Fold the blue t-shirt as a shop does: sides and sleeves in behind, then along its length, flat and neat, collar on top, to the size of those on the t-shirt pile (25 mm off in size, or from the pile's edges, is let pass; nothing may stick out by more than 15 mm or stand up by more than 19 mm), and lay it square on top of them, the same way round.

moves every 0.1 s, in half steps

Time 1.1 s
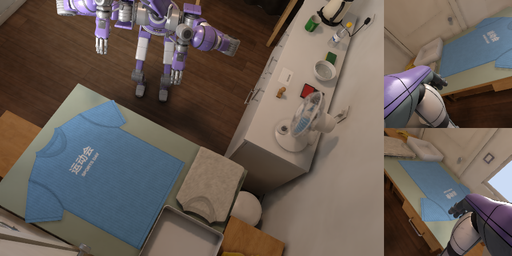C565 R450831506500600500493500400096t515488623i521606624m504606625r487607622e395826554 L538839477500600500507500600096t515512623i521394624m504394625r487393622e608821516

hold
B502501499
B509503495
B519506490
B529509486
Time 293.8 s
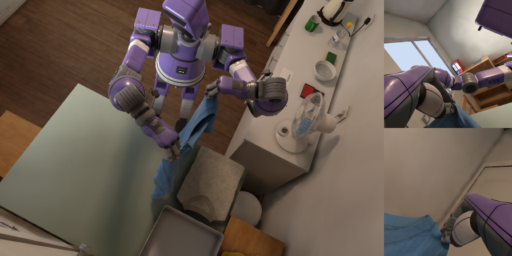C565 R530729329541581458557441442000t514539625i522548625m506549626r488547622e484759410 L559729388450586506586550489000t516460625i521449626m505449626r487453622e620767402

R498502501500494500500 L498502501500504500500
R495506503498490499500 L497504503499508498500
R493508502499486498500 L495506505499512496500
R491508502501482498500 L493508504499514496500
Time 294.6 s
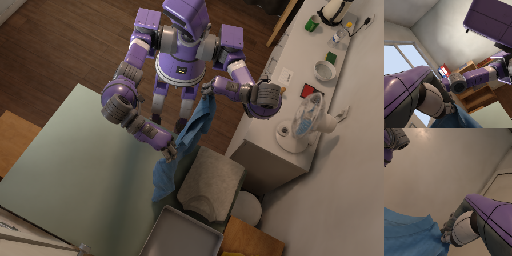C565 R528732331551580467567440457000t514539625i522548625m506549626r488547622e486755411 L557732390456589513585546474000t516460625i521449626m505449626r487453622e615766400

R492510506501480498500 L492508506499518496500e494488500
R496506507498488499500e516452519 L494508507499516496500e494488498
R498506506500494500500e508478508 L494508507499514496500
R499502504 L495504505499510498500
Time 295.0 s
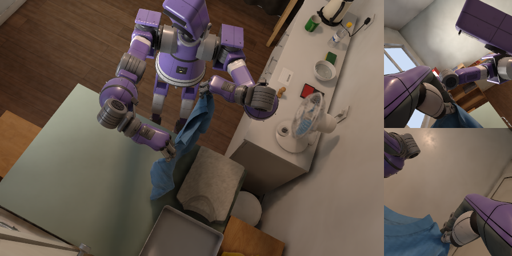C565 R527734332555579472570439464000t514539625i522548625m506549627r488547622e489746415 L556734392461590518582543462000t515460625i521449626m505449626r487453622e613764400

L498504501499506498500
R498502499499500502500e501496502
Re505486505
R503496503
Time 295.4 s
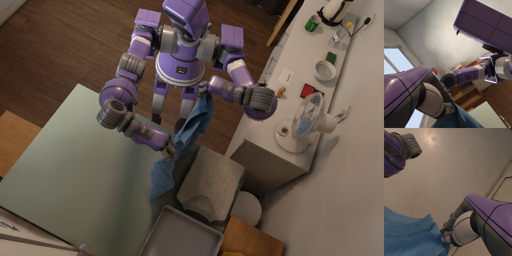C565 R527734332554579472571439464000t514539625i522548625m506549627r488547622e489745415 L556734392462591518582542461000t515460625i521449626m505449626r487453622e612764400

hold
hold
hold
hold
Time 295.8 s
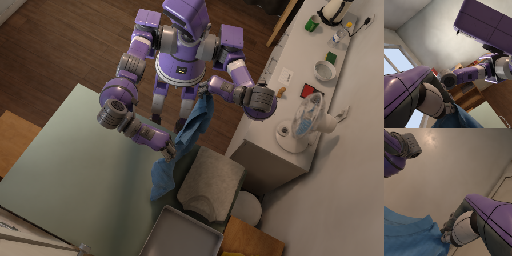C565 R527734332554579472571439464000t514539625i522548625m506549627r488547622e489745415 L555734392462591518582542461000t515460625i521449626m505449626r487453622e612764400

hold
hold
hold
hold
hold
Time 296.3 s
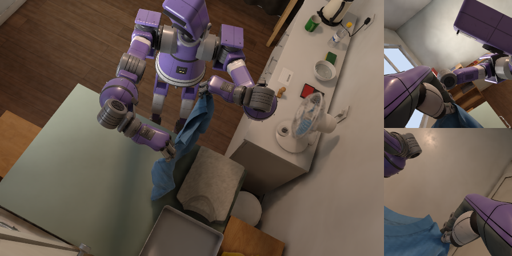C565 R527734332554579472571439464000t514539625i522548625m506549627r488547622e489745415 L556734392462591518582542461000t515460625i521449626m505449626r487453622e612764400

hold
hold
hold
hold
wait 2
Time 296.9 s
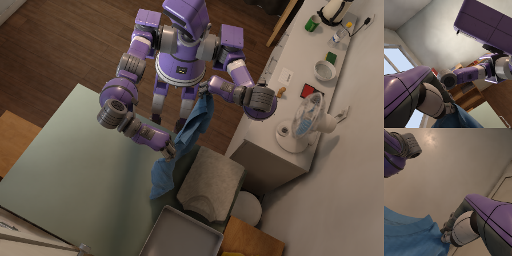C565 R527734332554579472571439464000t514539625i522548625m506549627r488547622e489745415 L556734392462591518582542461000t515460625i521449626m505449626r487453622e612764400

R488510505e473552478 L488512505
R479522511502500501500e458590472 L477522510499500498500
R474536514503500503500e456590478 L468530510
R468534519501502502500e458572487 L465534514499500496500
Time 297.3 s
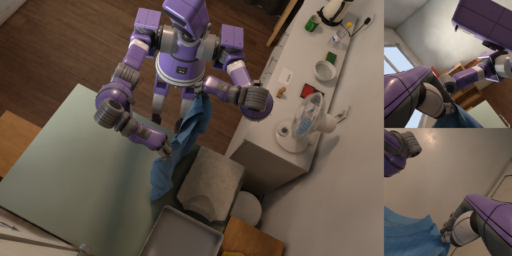C565 R523738334553580473571440463000t514539625i522548625m506549627r488547622e482759411 L552738393463591517582541461000t515460625i521449626m505449626r487453622e612768399

R467538523501502504500 L464538518499500496500
R463540523503500505500 L460540519499500496500
R460546521505498505500 L457544516499500496500
R458542518503498505500 L455542515499502498500
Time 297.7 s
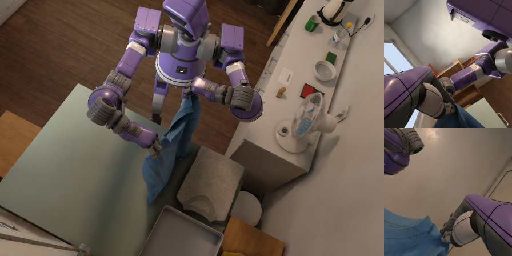C565 R516747338550583474573444462000t514539625i522548625m506549627r488547622e474771410 L543747397466593517584538460000t515460625i521449626m505449626r487453622e610774398

R458540518503498505500 L456540518499500498500
R460540521505498505500 L458540518499500498500
R459542522504498507500 L456542518497500495500
R458542520502500507500 L456542518
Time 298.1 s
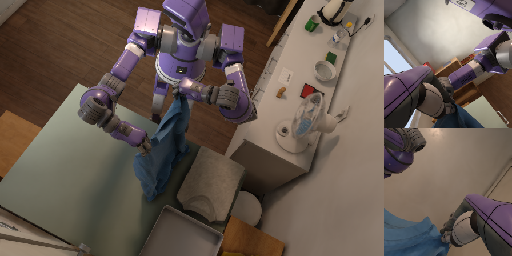C565 R507755343547585476576448461000t514539625i522548625m506549627r488547622e468779412 L534756400468594515584535459000t515460625i521449626m505449626r487453622e606779397

R458542518503498505500 L456542518499500498500
R458540518503498505500 L456542518499500498500
R458540520504498507500 L456542518497500495500e486516498
R458542520504500507500 L456542518
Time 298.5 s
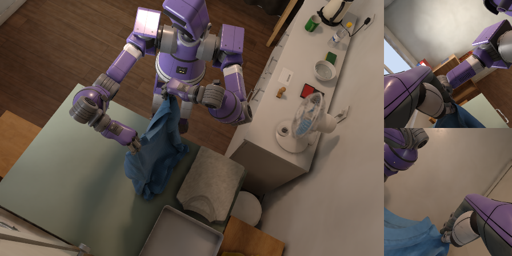C565 R498764347543588478578452461000t514539625i522548625m506549627r488547622e462786415 L525765404471595514585532459000t515460625i521449626m505449626r487453622e603784397

R460540521503498505500 L456540518499500498500
R458542520503498505500 L456542518499500498500
R458542520504498507500 L456544518499500496500
R458542520504500507500 L456542518499500496500e484508500
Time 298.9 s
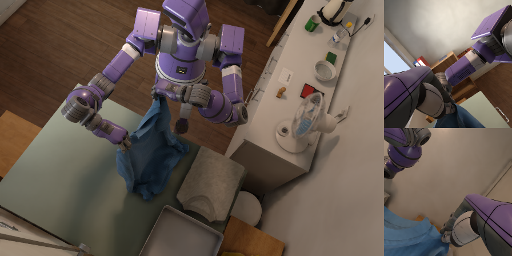C565 R489773351539590480581456460000t514539625i522548625m506549627r488547622e456791419 L516774407473596513586530459000t515460625i521449626m505449626r487453622e598788396

R458542520502500507500 L456542519497500497500e492496498
R460542521503498505500 L456540518497500497500e490498499
R458542520505498505500 L456542518499500498500
R458540520504498507500 L456540518499500498500
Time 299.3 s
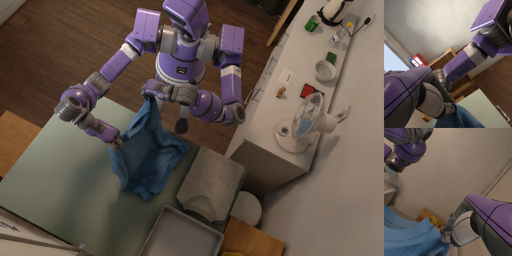C565 R480782355536592482583460460000t514539625i522549625m506549627r488547622e451796423 L506783411476596512587527458000t515460625i521449626m505449626r487453622e595788396

R460542519502498507500 L457542516499500496500
R460540519502500507500 L456542518499500496500
R460540519503500505500 L458542518497500497500
R458542520503498505500e467508533 L458542518497500497500
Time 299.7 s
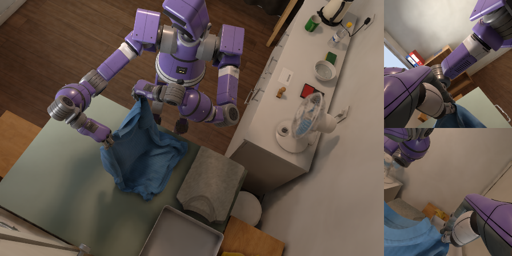C565 R471791359532594484584465460000t514539625i522549625m506549627r488547622e447800428 L497792414479597510587524458000t515460625i521449626m505449626r487453622e589791397

R458542520504498507500e466504537 L456542518
R456542519504500507500 L454542517499500496500
R458542520502500507500 L456542518
R460542521503498505500 L456542518497500497500
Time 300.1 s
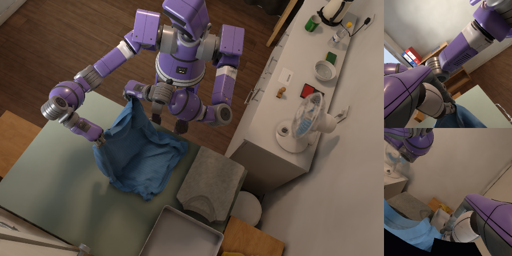C565 R462800363527595487586469459000t514539625i522549625m506550627r488547622e441802435 L488801418482598509588521457000t515460625i521449626m505449626r487453622e582794398

R460542521505498505500 L456542518497498497500e469504507
R458540520504500507500 L456542519497500495500e474486504
R461538517502500507500 L461538517e481474501
R477522510 L477522509e490480499
